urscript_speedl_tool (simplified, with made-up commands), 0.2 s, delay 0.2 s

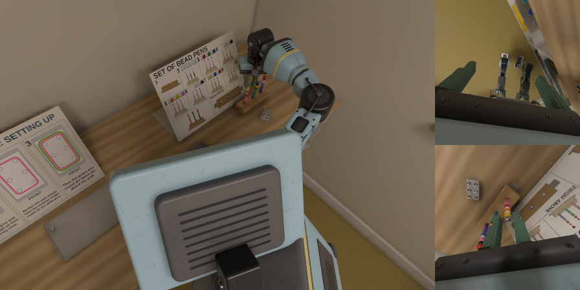R 198 800 834, -1 100 0, -100 -1 -9, 22. L -126 697 -63, 0 100 0, 5 0 100, 110. Base. Camera 1741, 7 83 55, 100 -8 0

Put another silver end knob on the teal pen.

right: speedl(in_tool([0.001, 0.006, -0.055, 0.00, 0.00, 0.00]), a=5)
right: rq_move(205)
left: speedl(in_tool([0.000, 0.000, 0.000, 0.00, 0.00, 0.00]), a=5)
left: rq_move(0)
set_base([0.000, 0.000, 0.00])
